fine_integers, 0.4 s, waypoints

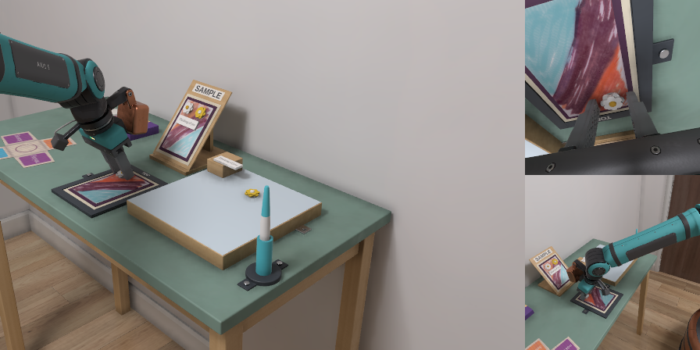R 691 507 -5, 36 4 -93, -12 99 0, 37. Camera 200 -511 514, 60 68 -43, 76 -65 4
69112,50696,-521,-1618,27651,297,3667

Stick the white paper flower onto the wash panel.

69120,50656,551,-1615,27643,310,4239
